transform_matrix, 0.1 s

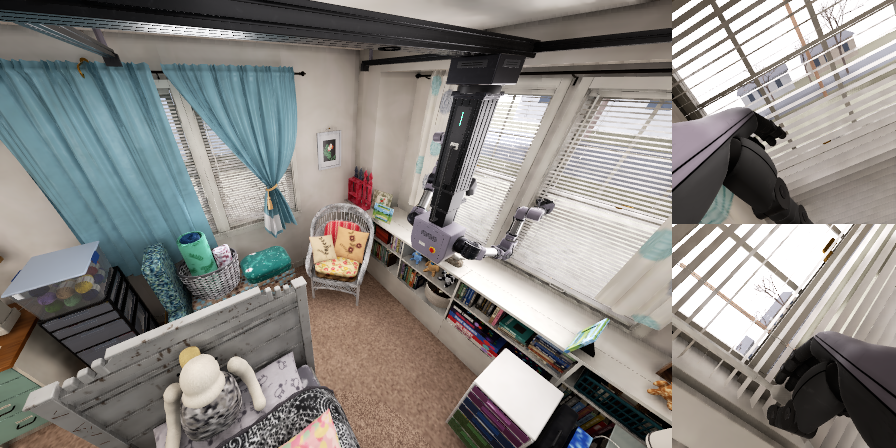R 642 -296 623, 74 67 0, 67 -74 1, 26, tips 15 26 124, 22 67 125, 5 67 125, -11 40 66, -27 37 60. L 516 356 826, 42 -15 -89, -90 -12 -41, 96, tips 15 12 123, 26 -105 124, 5 -106 125, -16 -106 122, -40 -102 103. Base. Camera -1274 -716 1318, 45 72 -54, 85 -53 0
right matrix: -0.009 0.669 0.743 0.642 0.005 -0.743 0.669 -0.296 1.000 0.010 0.004 0.623; gripper: 0.026; thumb: 0.015 0.026 0.124; index: 0.022 0.067 0.125; middle: 0.005 0.067 0.125; ring: -0.011 0.040 0.066; little: -0.027 0.037 0.060
left matrix: 0.048 -0.905 0.423 0.516 -0.982 -0.121 -0.146 0.356 0.183 -0.408 -0.894 0.826; gripper: 0.096; thumb: 0.015 0.012 0.123; index: 0.026 -0.105 0.124; middle: 0.005 -0.106 0.125; ring: -0.016 -0.106 0.122; little: -0.040 -0.102 0.103
base: 0.000 0.000 0.000

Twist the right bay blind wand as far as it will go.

right matrix: -0.002 0.824 0.566 0.642 0.000 -0.566 0.824 -0.298 1.000 0.002 0.001 0.622; thumb: 0.015 0.025 0.124; index: 0.023 0.068 0.125; middle: 0.005 0.068 0.125; ring: -0.011 0.040 0.065
